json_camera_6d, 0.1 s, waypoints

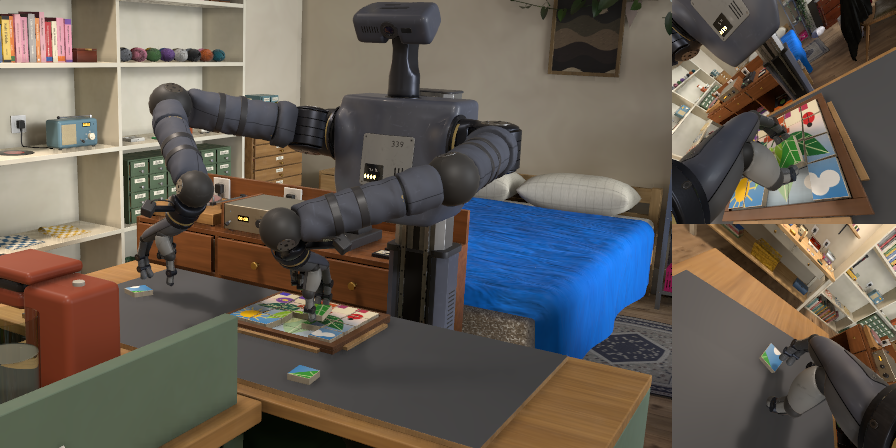R -369 107 1701, -2 97 23, -77 -16 61, 59, tips 15 10 124, 24 84 126, 7 84 125, -10 40 66, -21 39 59. L -36 155 1518, 5 93 35, -31 35 -88, 40, tips 15 -20 124, 24 -75 125, 7 -75 125, -10 -42 56, -22 -42 51. Base. Camera 540, 3 -98 -22
{"right": {"position": [-0.369, 0.107, 1.701], "rotation": [-0.633, 0.168, -0.756, -0.774, -0.158, 0.613], "gripper": 0.059, "thumb": [0.015, 0.010, 0.124], "index": [0.024, 0.084, 0.126], "middle": [0.007, 0.084, 0.125], "ring": [-0.010, 0.040, 0.066], "little": [-0.021, 0.039, 0.059]}, "left": {"position": [-0.036, 0.155, 1.518], "rotation": [0.950, 0.069, -0.305, -0.310, 0.351, -0.884], "gripper": 0.040, "thumb": [0.015, -0.020, 0.124], "index": [0.024, -0.075, 0.125], "middle": [0.007, -0.075, 0.125], "ring": [-0.010, -0.042, 0.056], "little": [-0.022, -0.042, 0.051]}, "base": [0.000, 0.000, 0.000]}

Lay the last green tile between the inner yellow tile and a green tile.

{"right": {"position": [-0.410, 0.111, 1.717], "rotation": [-0.791, 0.108, -0.602, -0.611, -0.194, 0.768], "gripper": 0.058, "thumb": [0.015, 0.010, 0.124], "index": [0.024, 0.084, 0.126], "middle": [0.007, 0.084, 0.125], "ring": [-0.010, 0.040, 0.066], "little": [-0.021, 0.039, 0.059]}, "left": {"position": [-0.068, 0.152, 1.543], "rotation": [0.885, 0.127, -0.449, -0.463, 0.353, -0.813], "gripper": 0.026, "thumb": [0.016, -0.036, 0.121], "index": [0.023, -0.067, 0.124], "middle": [0.006, -0.068, 0.123], "ring": [-0.010, -0.043, 0.055], "little": [-0.022, -0.042, 0.051]}, "base": [0.000, 0.000, 0.000]}
